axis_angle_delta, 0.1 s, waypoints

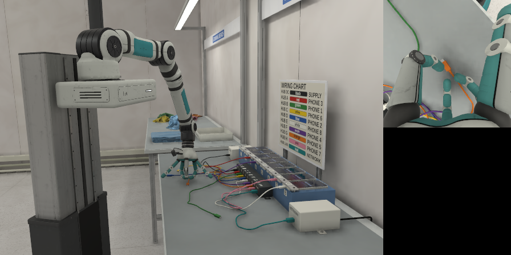R 196 479 876, 6 -32 -94, -18 93 -33, 30, tips 0 -23 133, 113 -37 129, 14 18 133, -13 19 133, -112 -36 130. Base. Camera 634 -951 1366, -27 95 -16, 96 27 -3

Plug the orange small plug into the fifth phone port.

position: 0.0 -0.3 -1.3; rotation: 0.27 -0.16 0.95 0.3; gripper: 3.0; thumb: 0.0 0.0 0.0; index: -0.1 0.0 0.0; middle: 0.0 0.0 0.0; ring: 0.0 0.1 0.0; little: -0.1 -0.1 -0.2
base: 0.0 0.0 -0.1
